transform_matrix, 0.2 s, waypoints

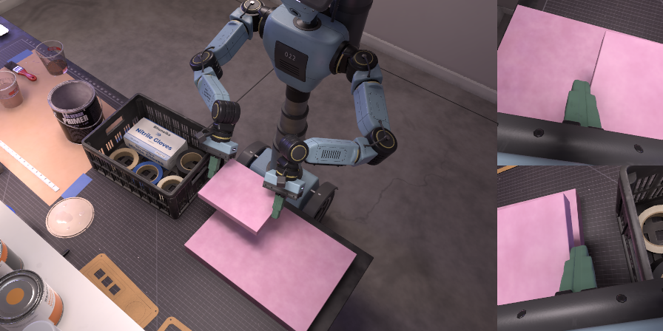R 628 65 203, 55 16 -82, 10 -99 -13, 0. L 621 309 206, 56 19 -81, 11 -98 -15, 0. Camera 1177 593 1294, -48 -34 -81, -61 79 3
right matrix: 0.829 0.100 0.550 0.628 0.012 -0.987 0.162 0.065 0.559 -0.128 -0.819 0.203; gripper: 0.000
left matrix: 0.820 0.113 0.561 0.621 0.008 -0.983 0.185 0.309 0.572 -0.147 -0.807 0.206; gripper: 0.000

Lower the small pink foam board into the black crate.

right matrix: 0.832 0.082 0.549 0.625 0.017 -0.992 0.122 0.018 0.555 -0.092 -0.827 0.212
left matrix: 0.820 0.117 0.561 0.617 0.016 -0.983 0.181 0.254 0.573 -0.139 -0.808 0.213
